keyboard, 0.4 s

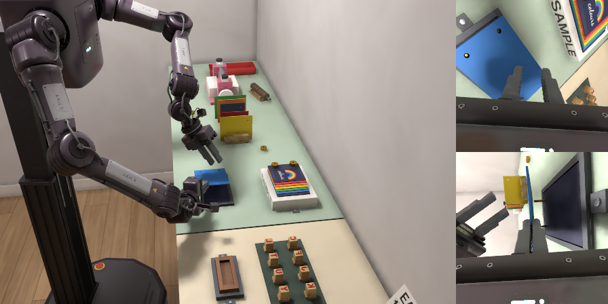R -89 840 1211, 31 20 93, 3 97 -22, 2. L -56 788 1281, 52 85 -10, 74 -50 -45, 28. Base. Camera 913, -1 51 86, 100 2 0

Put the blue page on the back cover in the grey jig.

R> f9 x2
